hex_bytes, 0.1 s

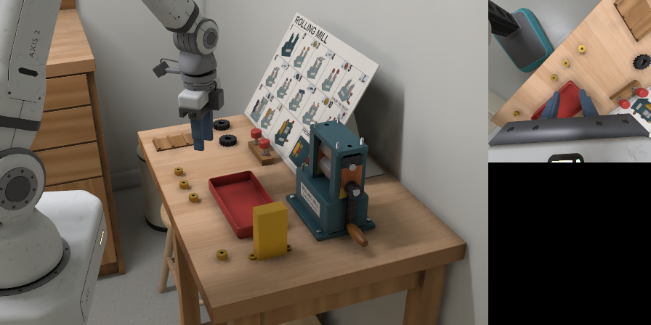R -100 578 1119, 0 100 -1, 33 0 94, 38. Base. Camera 1551, -1 49 87, 100 3 0

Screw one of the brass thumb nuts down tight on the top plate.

8A27F68D27F9804779A88800800800
